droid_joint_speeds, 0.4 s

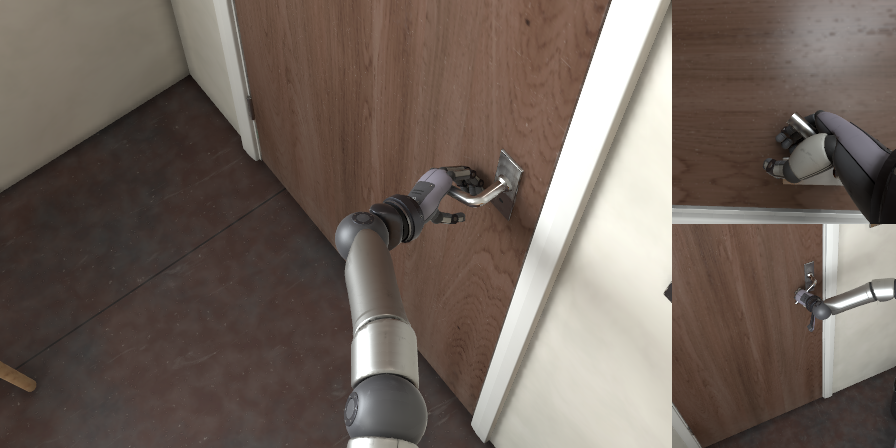R joints 99 1 23 42 71 55 -110, 729 -215 926, 14 -69 -71, 92 -17 34, 26, tips 13 20 104, 18 58 105, 3 59 105, -10 60 102. Torso joints 753. Camera 23 -170 2358, 41 8 -91, 14 -99 -2

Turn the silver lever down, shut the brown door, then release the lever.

[0.03, 0.01, 0.01, 0.03, -0.04, -0.04, 0.16, 0.67, 0.000, 0.000, 0.000, 0.000, 0.000, 0.000, 0.000, 0.000, 0.000, 0.000, 0.000, 0.000, 0.000]
